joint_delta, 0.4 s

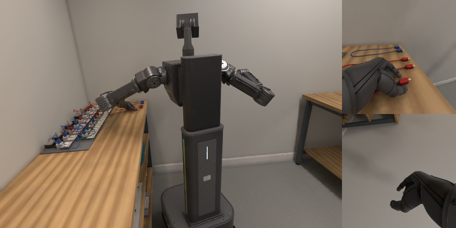R joints -49 38 61 133 68 -48 -58, 344 -496 138, 51 -52 -68, 78 61 12, 17, tips 13 19 104, 13 60 105, 5 36 62, -8 34 55, -18 33 50. L joints 29 63 -43 87 116 -43 -8, 512 272 11, -15 -68 -72, -98 22 0, 13, tips 13 -21 104, 13 -58 105, 5 -37 62, -8 -34 56, -18 -33 50. Torso joints 687. Base. Camera -1012 463 526, 89 -29 -36, -33 -94 -6

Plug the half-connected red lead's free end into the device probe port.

R500500500500500500501499t500500500i500500500m500500500r500500500l501500499 L499500500500501501498491t500494500i500507500m500500500r500500499l500500500 B500500500
